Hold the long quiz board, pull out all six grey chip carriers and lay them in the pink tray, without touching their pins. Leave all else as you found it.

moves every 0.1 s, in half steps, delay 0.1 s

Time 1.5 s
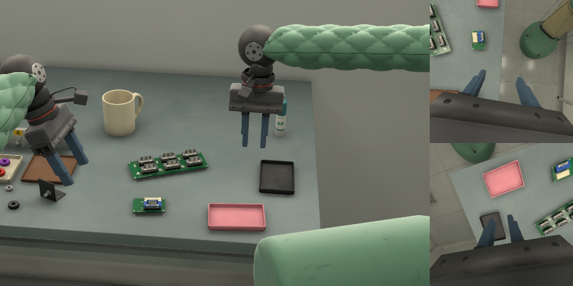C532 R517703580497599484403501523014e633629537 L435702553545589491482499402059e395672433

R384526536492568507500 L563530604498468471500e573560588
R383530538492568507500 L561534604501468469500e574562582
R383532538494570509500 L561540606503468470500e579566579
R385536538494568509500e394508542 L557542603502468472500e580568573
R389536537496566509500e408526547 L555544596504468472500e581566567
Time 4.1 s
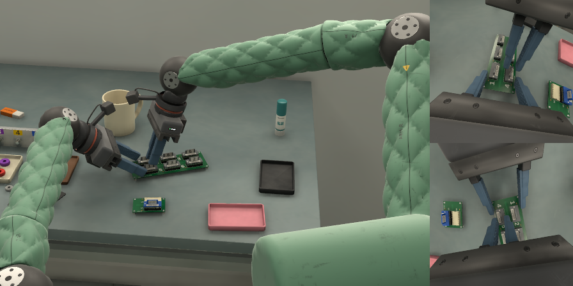C532 R466726598471595491471500596014e592630553 L459731600577560524529500404059e423703460

R500508498 L503520497
R498510500 L500520498
R498510502
R500506500500500500486
hold
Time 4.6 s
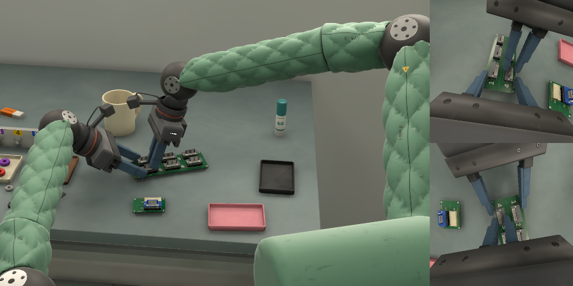C532 R465729598470595491471500596014e591632554 L459731600577559524529500404059e424704460

hold
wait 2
R500492498
R500486498
R500480498
R500470498
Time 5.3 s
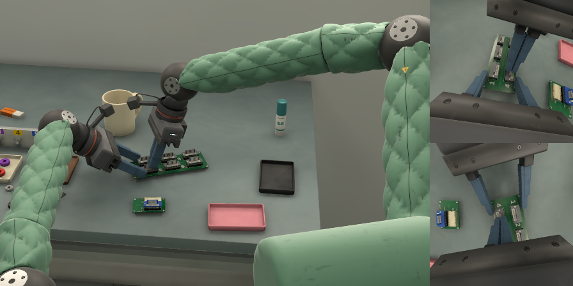C532 R466729598470595491471500596001e591631554 L459731600578559524529500404059e424704460

R500462498 L503520495
R503460495
R518472482500502500500
R539480464500506500500
R566482441500510500500
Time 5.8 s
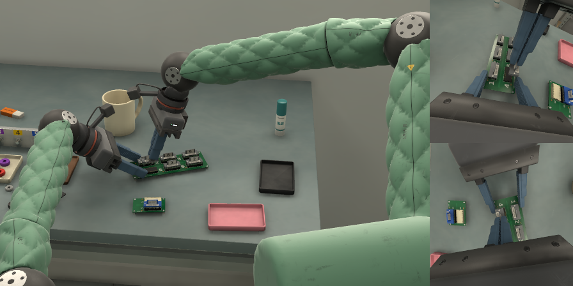C532 R470721595470595492473500596001e597628551 L459731600578559524529500404059e424704460

R587482423500514500500
R597488415500516500500 L503520497
R597494413500516500500
R595498414498514498500e590492454
R592498418498514498500e591506459
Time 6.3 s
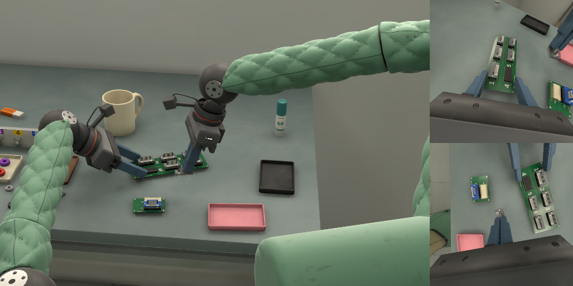C532 R491719576468595496484499599001e624625539 L459731600577559524529500404059e424704460

R589500419498514498500e590510456
R587504423498512498500e561468436 L503520497
R584506424500512498500e539438418
R579508429500512498500e537448424
R569512439498512498500 L501520496
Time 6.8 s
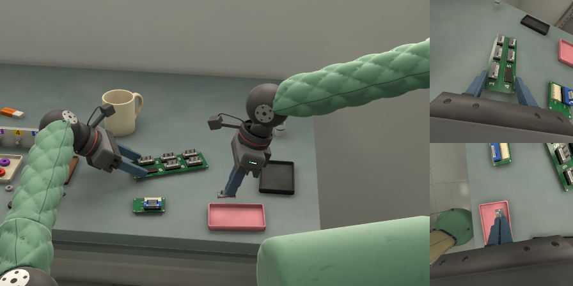C532 R513721557469595499495499600001e642616520 L459731600577559524529500404059e424704461

R553512456498508500500
R528508475500504500500
R513504488 L502520498
hold
hold
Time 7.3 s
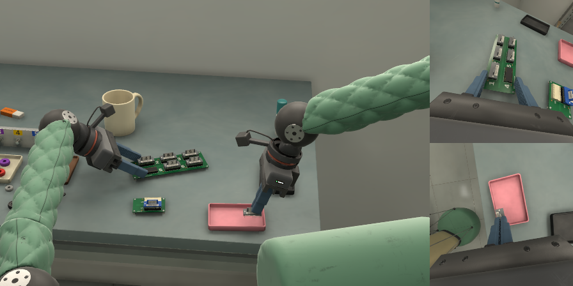C532 R522723549469595501501500600001e647614514 L459731600577559524529500404059e425704461

L503520497
R500496498
R500500498
R500510502
R497522503
R498526502
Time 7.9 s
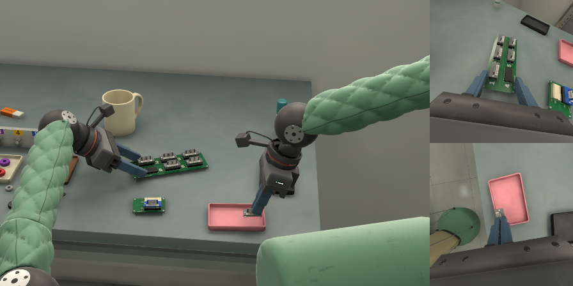C532 R522725550469595500500500600001e646615515 L459731600577559524529500404059e425704461

R500522498
R500512498
R500506498500500500513
R500502498
hold
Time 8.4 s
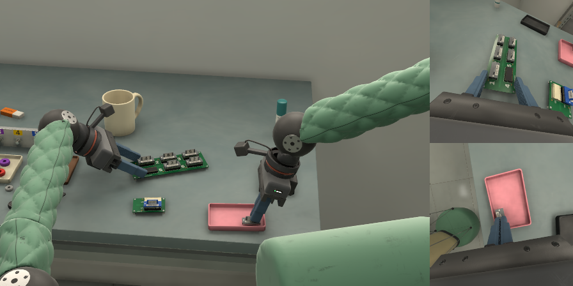C532 R522730550469595500500500600001e644615517 L459731600577559524529500404059e425704461

hold
R498496498
R498490498
R500480498
R500472498
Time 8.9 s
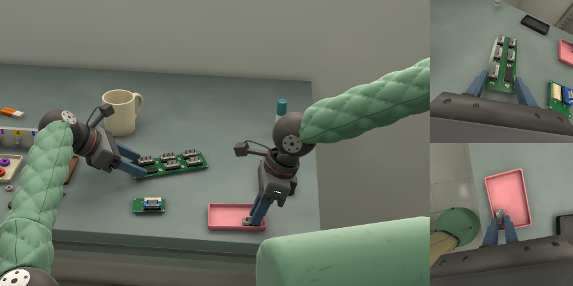C532 R522728550469595500500500600014e645615517 L459731600577559524529500404059e425704461

R496468501
R482474517500498500500
R464482535500494500500
R440486556500490500500
R423486571500488500500e431528579
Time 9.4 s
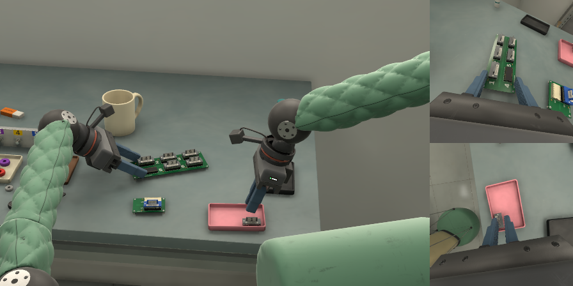C532 R517723555469595499498500600014e641618522 L459731600577559524529500404059e425704461

R415490580500488500500 L503520497
R412492581500488500500
R414494581502488500500
R415494580502488502500
R414494581502486502500
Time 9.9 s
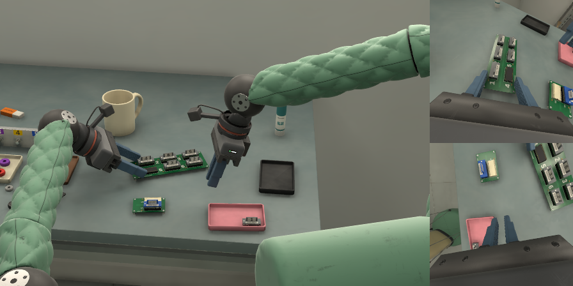C532 R493721578470595495486500599014e621623539 L459731600577559524529500404059e424704461

R412496583502486502500
R414498581502488500500
R417500578502488500500
R422502573500488500500
R430504565500490502500
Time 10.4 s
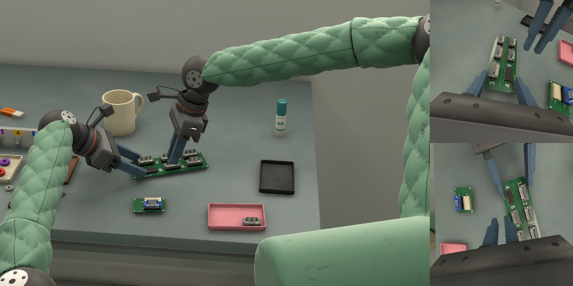C532 R473722596471595492475500597014e596628551 L459731600577559524529500404059e424704460

R446504550502492502500
R466504532
R485500513502498500500
hold
L503520497
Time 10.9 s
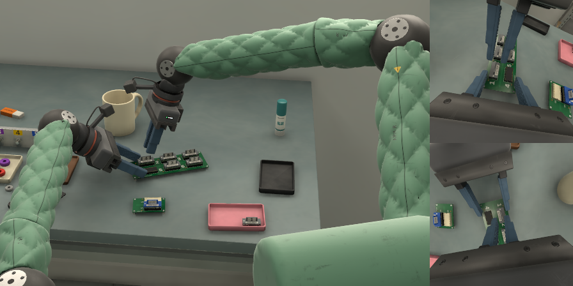C532 R463723606471595491470500596014e587632554 L459731600577559524529500404059e424704460

hold
R500500498
R500512498
R500522498
R500522498
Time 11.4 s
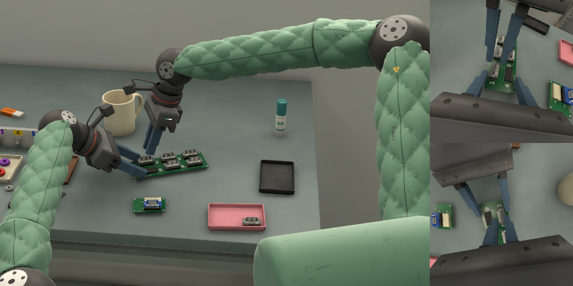C532 R463726606471595491471500596014e586632555 L459731600577559524529500404059e424704460

R498516498
R499510496
R501504496500500500486
hold
R500498498
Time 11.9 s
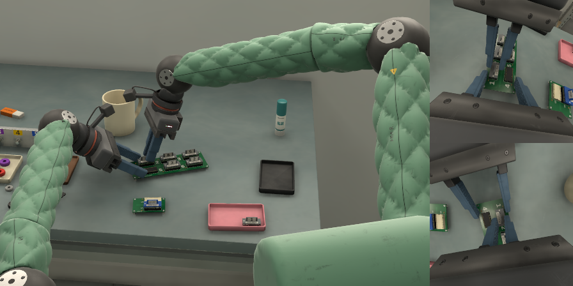C532 R463729606471595491471500596011e586633555 L459731600577559524529500404059e424704460

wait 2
R500492498
R500488498
R500482498
R500476498
R500470498
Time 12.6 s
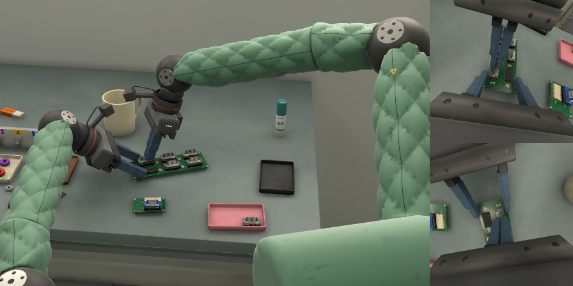C532 R463728606471595491471501596001e586633555 L459731601578559524529500404059e424704460

R500468498 L503518495
R500478498 L501506494
R503484495e498514508 L499494496
R521482478500504500500 L500484498
R546480457500508500500 L505478495
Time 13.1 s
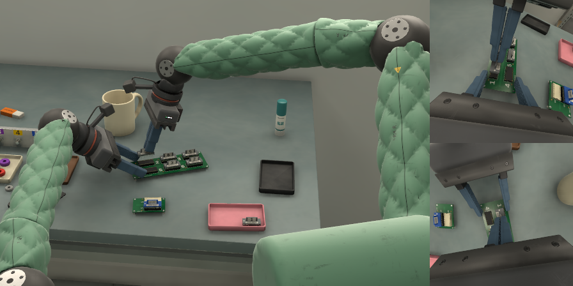C532 R466722604471595491472500596001e590632554 L459730601577560523529500404059e424703460

R574476432502510500500 L517478496
R592478416502512500500 L529486498e540496523
R599488411500514500500 L539496507e551494528
R599496413498514500500 L543500509e555502531
R591502420498514500500 L535500508e551504530
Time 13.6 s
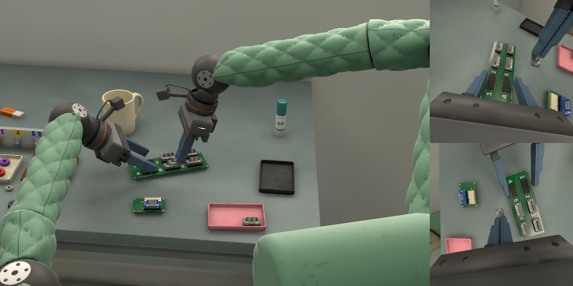C532 R487719586469595495482499598001e617628544 L466728602576560524529500404059e427700462

R589500419498514498500 L526500504
R588500419498512498500e580504460 L515496499
R585500420500512498500e568482450
R585504422500512498500e544444430
R584510426500512498500e533438423
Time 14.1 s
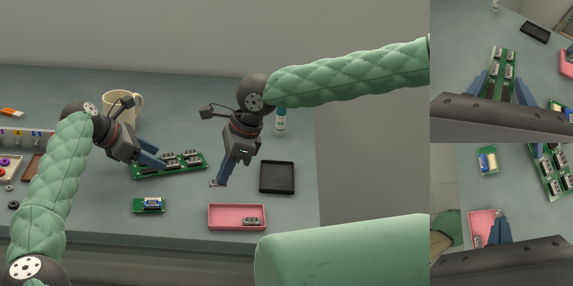C532 R511720565468595499495499600001e639623529 L470728603576560523529500404059e428700463

R573510436498512498500e532460439 L499496496
R560514450498510500500
R538512467 L502498498
R518506483
hold
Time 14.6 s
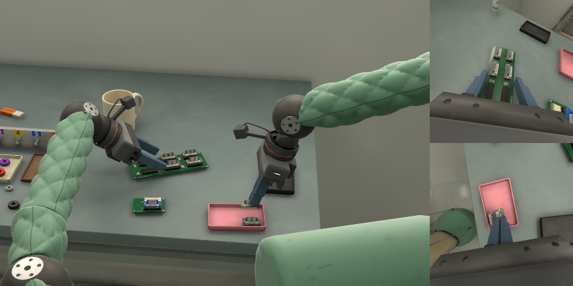C532 R522723556468595500500500600001e647617516 L470728604576560523529500404059e429700463

R500496498500500498500
hold
R501500496 L501496494
R501514496
R500524498
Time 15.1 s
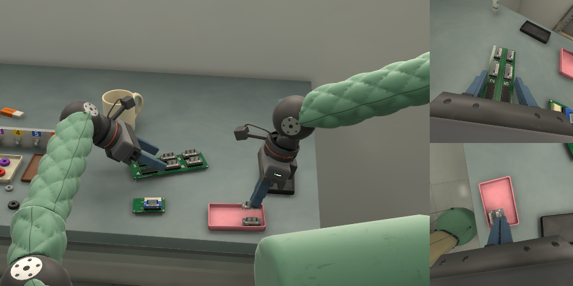C532 R522726556469595500500500600001e646616516 L470728603576560523529500404059e429700463

R500524498
R501518496
R501512496
R500506498500500500513
R500500498
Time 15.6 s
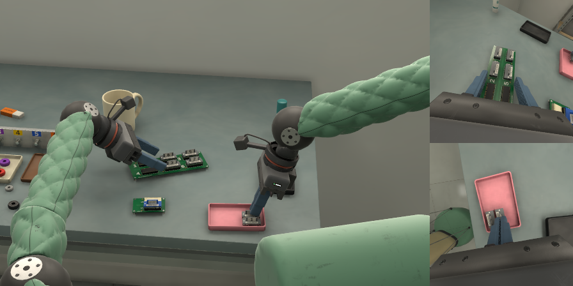C532 R522730556469595500500500600003e645617519 L470728603576560523529500404059e429700463

hold
hold
R500494498
R501486496
R501478496
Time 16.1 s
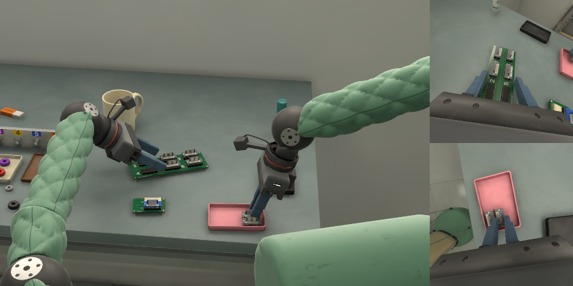C532 R522729556469595500500500600014e645617518 L470728604576560523529500404059e429700463

R501470496
R493466505
R477472522500496500500
R453480545500492500500
R432486569500486500500e439534583
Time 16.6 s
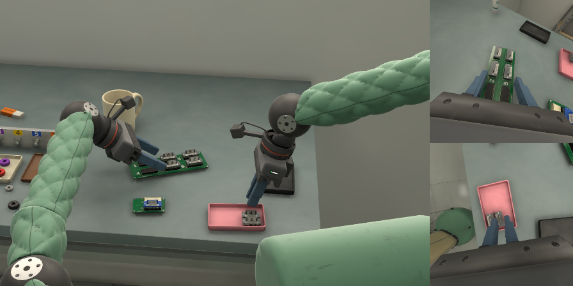C532 R517723560469595499497500600014e643619522 L470728603576560523529500404059e429700463

R418486584500484500500 L498498498
R413488587500484500500e411532587
R413492587502484500500e390508570
R414492585502482502500e384502560
R412492585502482502500e389520566 L502492492
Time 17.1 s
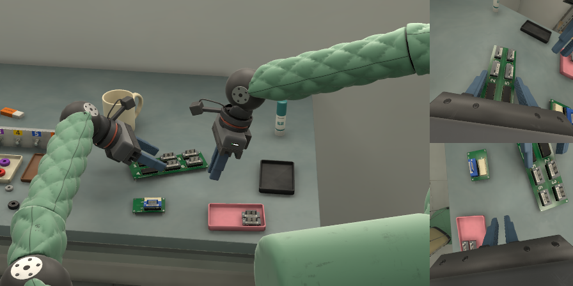C532 R496721583470595494483501598014e620621538 L470728604576560523529500404059e428700463

R418498582502484502500e406548571 L503496495
R425504578502486502500e410550566
R442508561502488500500e421540550
R458504540502492500500e435528535
R478500518e458518522
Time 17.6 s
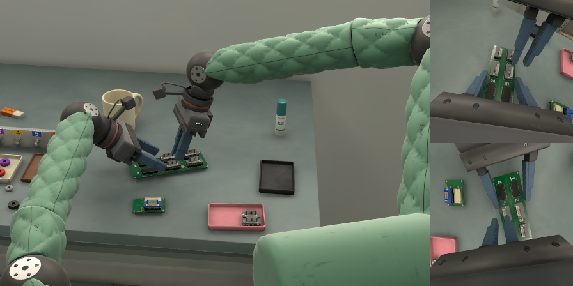C532 R478723601471595491471501596014e602628550 L470728604576560523529500404059e428700463

hold
hold
hold
R502508498 L500508498
R502518498 L498520498
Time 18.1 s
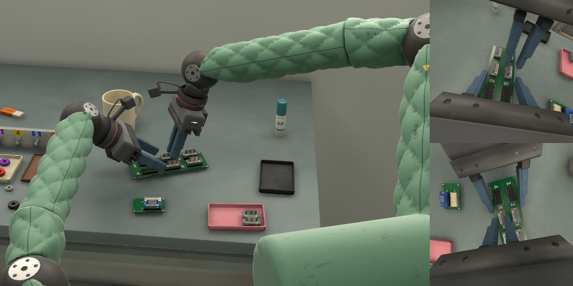C532 R477724601471595491471500596014e600629550 L470729604576560523529500404059e428700463

R500518498 L501524496
R500512498 L503518495
R500508498 L503518495
R500510498
R498508500
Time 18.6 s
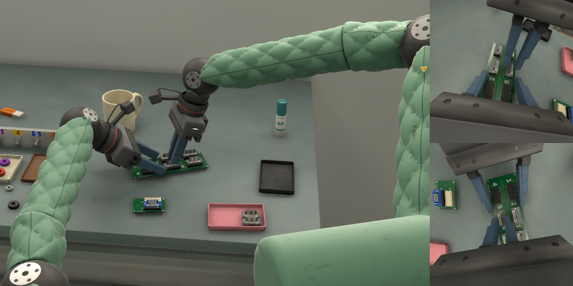C532 R477728601471595491471500596014e600630551 L470731603577559524529500404059e429703463

R500504500500500500486 L502518500
hold
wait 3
R498492498
R498486498
R498478498
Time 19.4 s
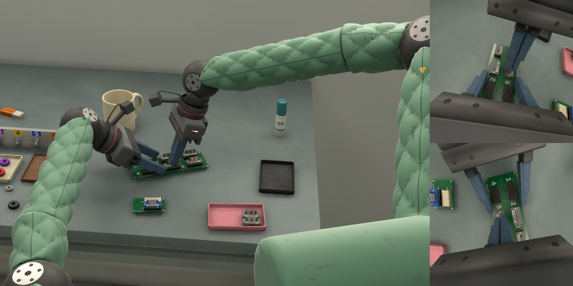C532 R477729601471595491471500596001e599631552 L470731604578559524529500404059e429703464

R498470498
R500460498
R505462495
R518474482500502500500
R536480465500506500500
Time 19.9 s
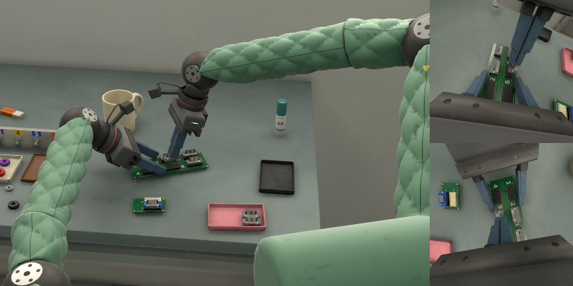C532 R478722601471595491471500596001e602628550 L470731603577559524529500404059e429703463

R562482442500512500500
R580482424500516500500
R591488414500518500500e590486452
R588494415500518500500e585484449 L501518496
R588500415500518500500e574476443 L501518496
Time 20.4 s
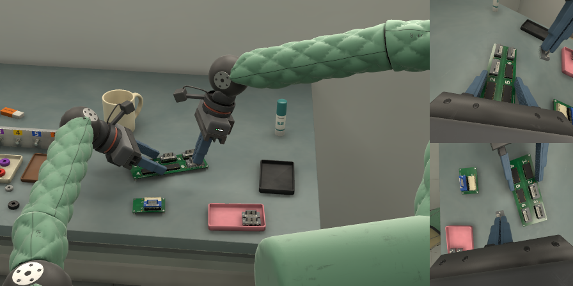C532 R496719585469595495483499599001e625624538 L470731604577559524529500404059e429703463

R586502417498518498500e555450428
R583506422498516498500e541448427
R575510429498516498500
R562514444498512500500 L500518498
R544514460500508498500
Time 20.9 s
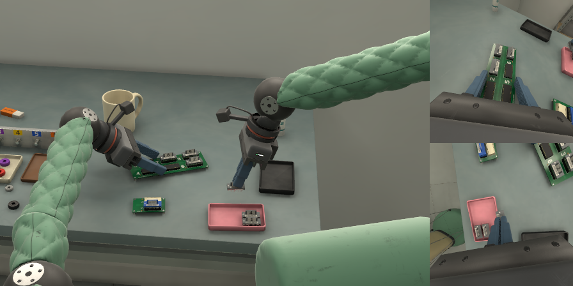C532 R517721565469595500498500600001e640613519 L470731603577559524529500404059e430703464

R523510478500504498500
R508502490
hold
hold
R500510498
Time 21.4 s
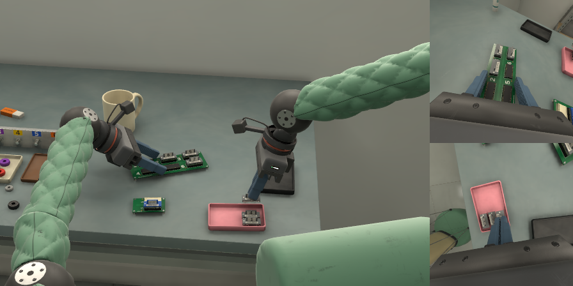C532 R521723562469595500501500600001e641612516 L470731604578559524529500404059e430703464

R501522496 L501518496
R499528496
R498522498
R500514500
R500508498500502500513
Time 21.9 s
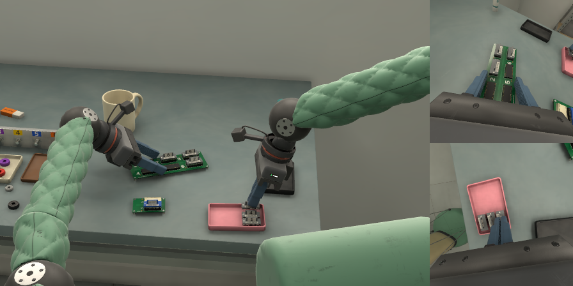C532 R521729561469595500500500600001e639613519 L470731604577559524529500404059e430703464

R500502498
hold
hold
R500496498
R500490498
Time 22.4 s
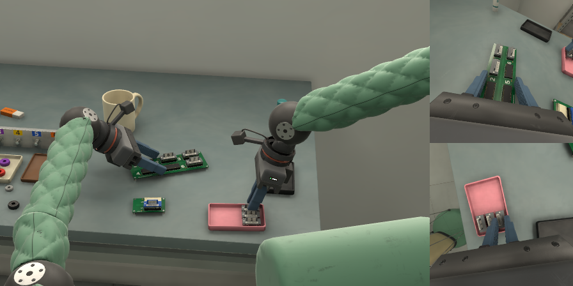C532 R521730561469595500501500600014e639613519 L470731604577559524529500404059e430703464

R500480498
R500472498
R498468502500498500500
R484472515500496500500
R466480532500494500500
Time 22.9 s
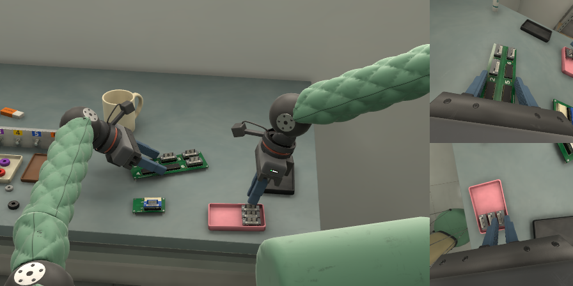C532 R520724563469595500500500600014e640613518 L470731603577559524529500404059e430703464

R445486553500490500500e453526563
R429486572500486500500e438534576 L500518498
R421488581500484500500e429540583
R421492581500486500500e425540578
R423494581502486502500e420536573
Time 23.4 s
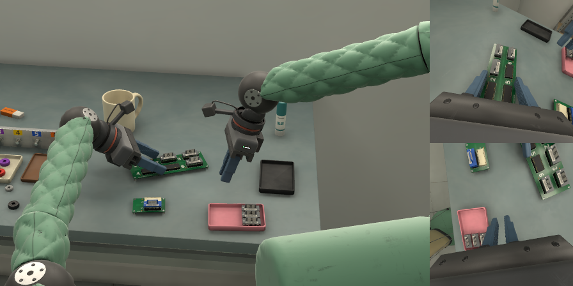C532 R502721581470595496489501599014e625620534 L470731604578559524529500404059e430703464

R423494581502486502500
R421496581502484502500
R421498581502484500500
R428502574502486500500 L503518497
R436504566502488500500
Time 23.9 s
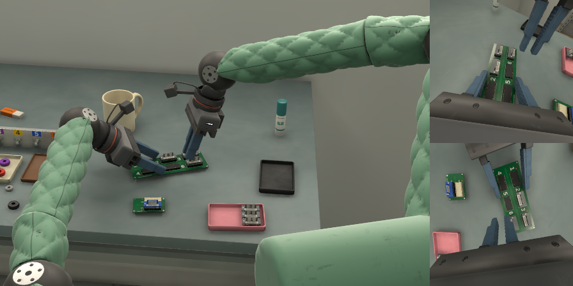C532 R483722601471595492475500597014e604626548 L470731604578559524529500404059e429703464

R450504550500490502500
R466504532500494502500
R484502515
hold
R500496498502500500500
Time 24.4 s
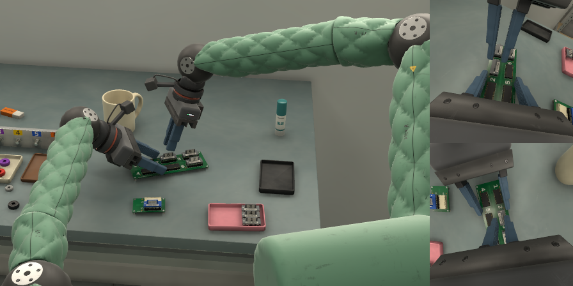C532 R475723609470595490471500596014e595630552 L470731604577559524529500404059e429703463

R500496498
R500498498
R500508498
R500520498 L501518496
R500522500
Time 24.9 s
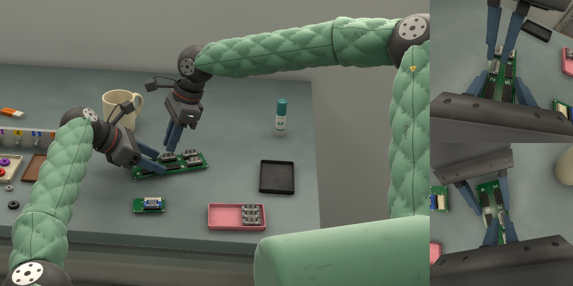C532 R475725609471595491470500596014e594631553 L470731604577559524529500404059e429703463

R500518500
R500510498
R501506496
hold
hold
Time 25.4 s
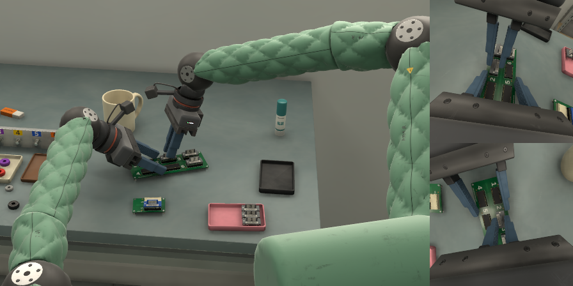C532 R475729609471595491471500596014e594632554 L470731604577559524529500404059e429703463

R500496498500500500486
hold
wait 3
R500492498
R500488498
R500480498
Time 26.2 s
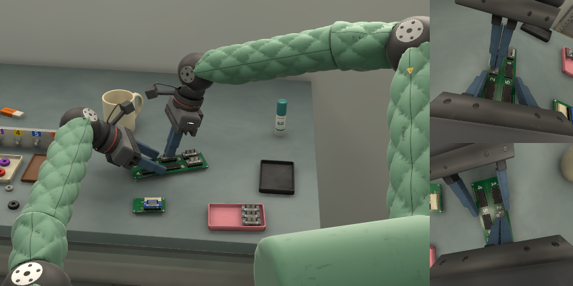C532 R475728610471595491471500596001e594632553 L470731604577559524529500404059e429703463

R500472498
R498462498
R501460494
R511474478500502500500
R522482458500506500500e520484486
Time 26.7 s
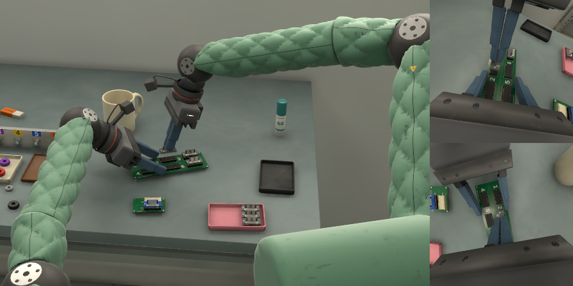C532 R475722609470595491471500596001e596629552 L470731603577559524529500404059e429703463

R536484428500510500500
R547482406500514500500
R551488397500516500500
R552494395500516500500 L503518497
R552498395500514498500
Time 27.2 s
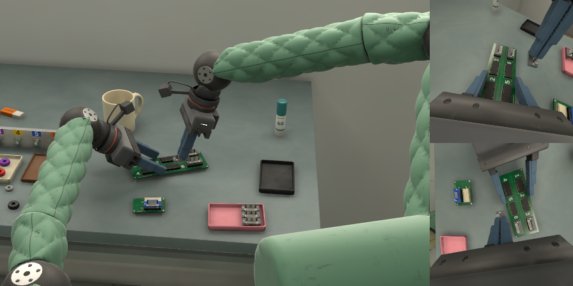C532 R487719586469595495483499598001e612620541 L470731603577559524529500404059e429703463

R554500393498514498500e543464452 L500518498
R552502395498516500500e536460449
R552504395498516500500
R548508402500514500500
R544514411500512498500
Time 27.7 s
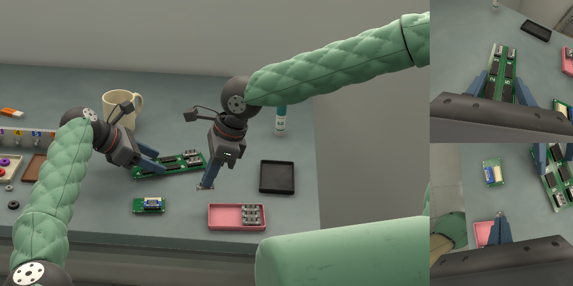C532 R499720562469595499495500600001e624609525 L470731603577559524529500404059e430703464

R533514434498508498500
R522510454498506498500
R511506478
hold
hold
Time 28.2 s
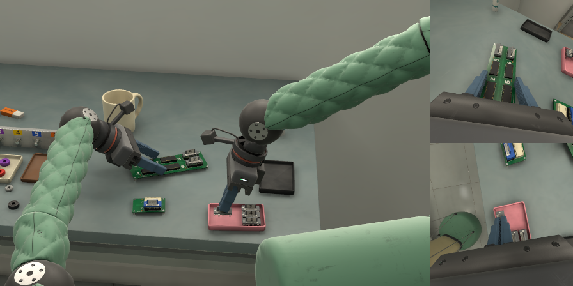C532 R506723550469595501501500600001e626604519 L470731604577559524529500404059e430703464

hold
R498510500
R496522499
R497526497
R498522498
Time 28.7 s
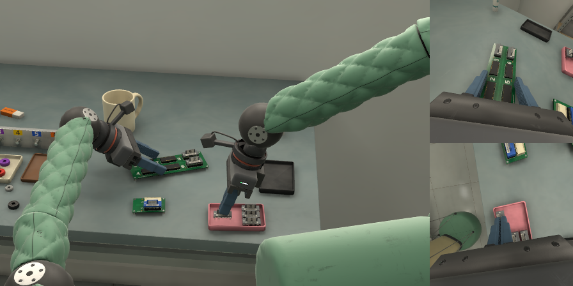C532 R505726550469595500501500600001e623604521 L470731604577559524529500404059e430703464

R500514498 L503518497
R500508498500498500513
R500502498
R500500498
hold
